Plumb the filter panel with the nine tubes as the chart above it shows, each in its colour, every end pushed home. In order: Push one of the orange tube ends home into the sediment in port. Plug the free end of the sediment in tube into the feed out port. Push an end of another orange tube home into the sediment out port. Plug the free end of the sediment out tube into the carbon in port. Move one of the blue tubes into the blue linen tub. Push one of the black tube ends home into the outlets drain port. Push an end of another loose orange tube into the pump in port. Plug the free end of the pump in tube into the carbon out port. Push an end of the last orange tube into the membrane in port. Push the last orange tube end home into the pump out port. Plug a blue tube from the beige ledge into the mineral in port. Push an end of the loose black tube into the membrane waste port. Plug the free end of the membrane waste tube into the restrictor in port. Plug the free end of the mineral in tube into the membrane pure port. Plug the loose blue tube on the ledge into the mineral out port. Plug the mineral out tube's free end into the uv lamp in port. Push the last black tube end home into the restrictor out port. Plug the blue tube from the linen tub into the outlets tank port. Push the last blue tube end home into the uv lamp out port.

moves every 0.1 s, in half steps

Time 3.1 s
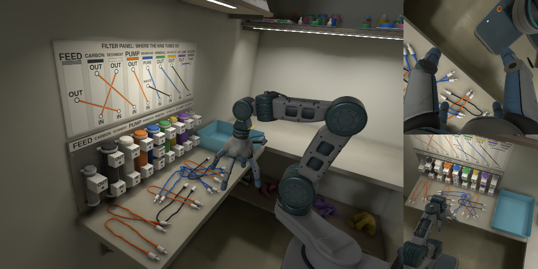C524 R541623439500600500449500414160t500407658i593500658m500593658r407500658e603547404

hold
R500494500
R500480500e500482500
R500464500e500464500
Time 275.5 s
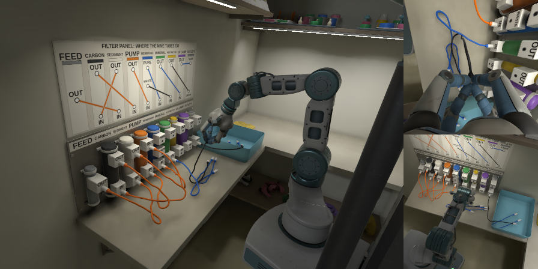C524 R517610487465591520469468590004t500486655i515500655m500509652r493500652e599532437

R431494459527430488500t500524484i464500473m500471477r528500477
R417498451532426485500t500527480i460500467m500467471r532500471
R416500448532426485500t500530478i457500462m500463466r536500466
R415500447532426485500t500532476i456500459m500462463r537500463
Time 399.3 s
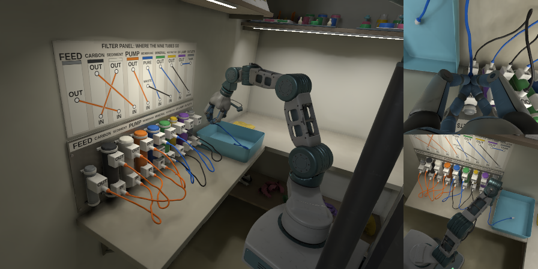C524 R519604531468593521409477464004t500485655i513500655m500508652r492500652e586541461

R459522504485514506500
R473508509
R481502508
R491500505
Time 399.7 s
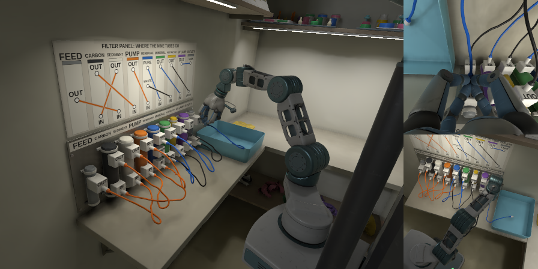C524 R514606533468593518408474469004t500485655i513500655m500508652r492500652e580544466

R495500504
hold
hold
hold
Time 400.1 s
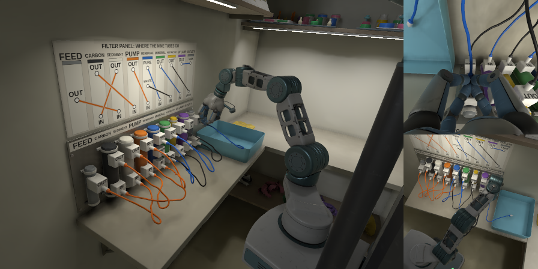C524 R513606533467593518409474469004t500485655i513500655m500508652r492500652e580544466

hold
hold
hold
hold
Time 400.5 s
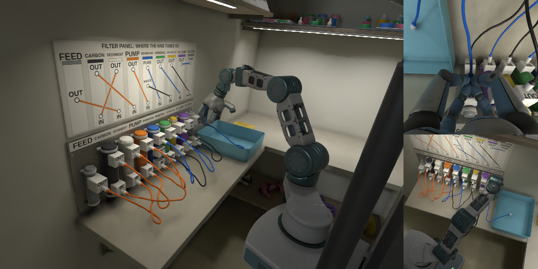C524 R513606533467593518409474469004t500485655i513500655m500508652r492500652e580544466

hold
hold
hold
hold
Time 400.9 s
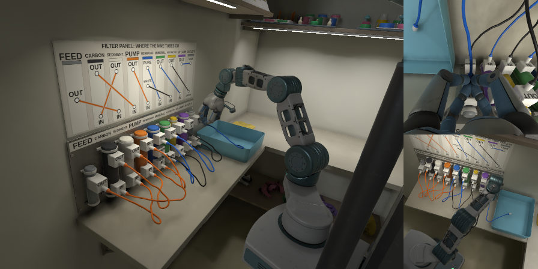C524 R513606533467593518409474469004t500485655i513500655m500508652r492500652e580544466

hold
hold
hold
hold
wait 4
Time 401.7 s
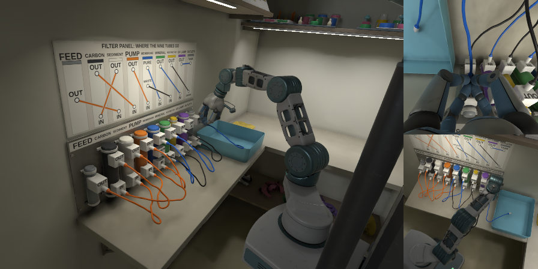C524 R513606533467593518409474469004t500485655i513500655m500508652r492500652e580544466

hold
hold
hold
hold
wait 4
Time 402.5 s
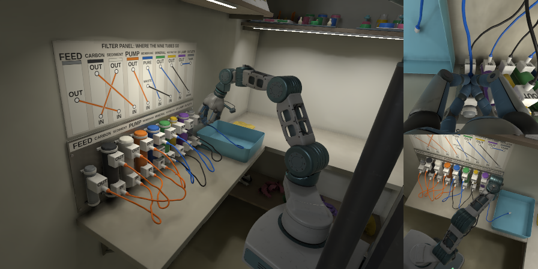C524 R513606533467593518409474469004t500485655i513500655m500508652r492500652e580544466

hold
hold
hold
hold
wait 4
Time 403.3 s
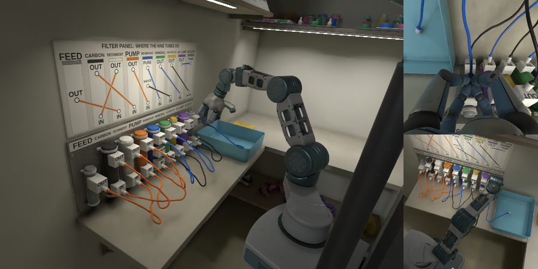C524 R513606533467593518409474469004t500485655i513500655m500508652r492500652e580544466

hold
hold
hold
hold
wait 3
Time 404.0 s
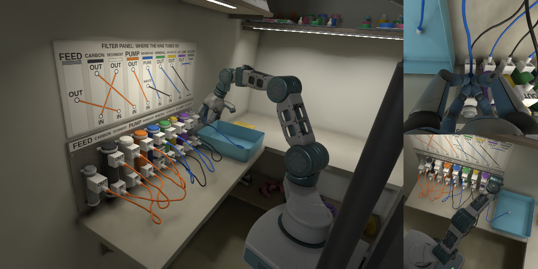C524 R513606533467593518409474469004t500485655i513500655m500508652r492500652e580544466

hold
hold
hold
hold
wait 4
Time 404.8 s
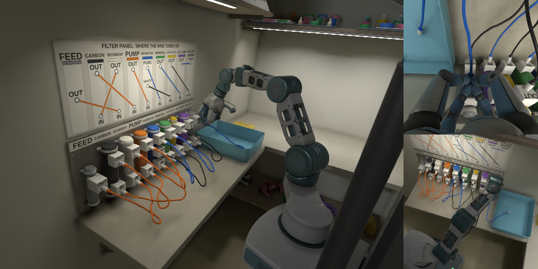C524 R513606533467593518409474469004t500485655i513500655m500508652r492500652e580544466

hold
hold
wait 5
R499498502
R496498502498500499500
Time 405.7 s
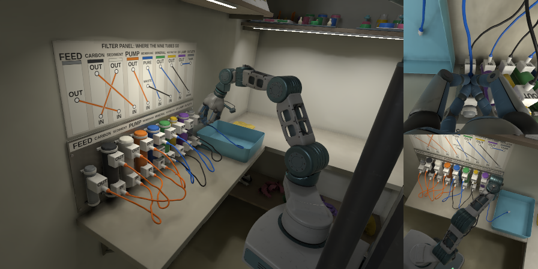C524 R513606533467593518409474469004t500485655i513500655m500508652r492500652e580544466

R492498504
R489498507
R488500506498498499500
R488500506
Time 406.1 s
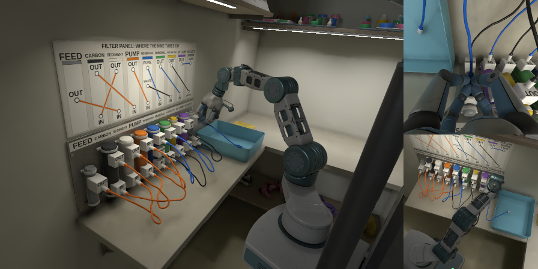C524 R511605534468593517408474469004t500485655i513500655m500508652r492500652e577545468

R489500504
R490498503
hold
hold
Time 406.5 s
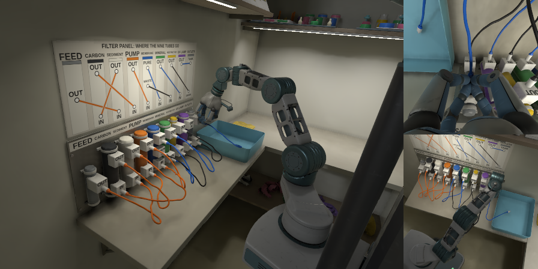C524 R510605535469594516408475469005t500485655i513500655m500508652r492500652e576546469

hold
R495500504502500501500
hold
hold
R493500502507500511500
